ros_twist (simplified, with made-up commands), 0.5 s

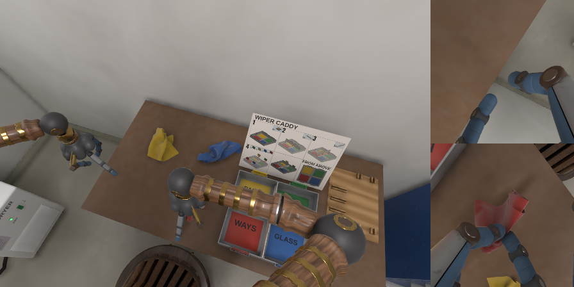R 434 -100 174, 0 0 -100, 0 100 0, 0, tips 0 -7 178, 129 0 171, 2 10 179, -116 0 177. L 499 402 147, -1 0 -100, -97 25 1, 30, tips 0 25 179, 146 0 157, 0 -25 179, -144 0 159. Base. Camera 257 -259 1090, 45 15 -88, 31 -95 0

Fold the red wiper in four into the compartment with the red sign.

right_twist: {linear: {x: 0.001, y: -0.035, z: -0.041}, angular: {x: 0.00, y: 0.00, z: 0.00}}
right_gripper: {position: 0.000}
right_thumb: {thumb_x: 0.000, thumb_y: 0.000, thumb_z: 0.000}
right_index: {index_x: 0.000, index_y: 0.000, index_z: 0.000}
right_middle: {middle_x: 0.000, middle_y: 0.000, middle_z: 0.000}
right_ring: {ring_x: 0.000, ring_y: 0.000, ring_z: 0.000}
left_twist: {linear: {x: 0.000, y: 0.000, z: 0.000}, angular: {x: 0.00, y: 0.00, z: 0.00}}
left_gripper: {position: 0.030}
left_thumb: {thumb_x: 0.000, thumb_y: 0.000, thumb_z: 0.000}
left_index: {index_x: 0.000, index_y: 0.000, index_z: 0.000}
left_middle: {middle_x: 0.000, middle_y: 0.000, middle_z: 0.000}
left_ring: {ring_x: 0.000, ring_y: 0.000, ring_z: 0.000}
cmd_vel: {linear: {x: 0.000, y: 0.000}, angular: {z: 0.000}}
